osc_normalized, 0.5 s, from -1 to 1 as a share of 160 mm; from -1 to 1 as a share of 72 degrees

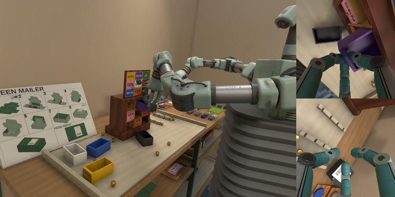R 523 -386 237, 55 31 -77, 83 -25 49, 24, tips 0 -20 146, 17 10 147, -17 10 146. L 583 -44 200, 22 -7 -97, 90 -37 23, 2, tips 0 12 147, 5 -6 145, -6 -6 144. Base. Camera 388 837 456, 22 -95 -24, -97 -24 9

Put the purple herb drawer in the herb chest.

[0.000, 0.002, 0.001, 0.000, 0.000, 0.000, 0.66, 0.000, 0.000, 0.000, 0.000, 0.000, 0.000, 0.000, 0.000, 0.000, 0.081, -0.031, -0.003, -0.063, -0.146, -0.003, 1.00, 0.000, 0.121, 0.069, 0.138, -0.083, 0.101, -0.135, -0.077, 0.099, 0.000, 0.000, 0.000]
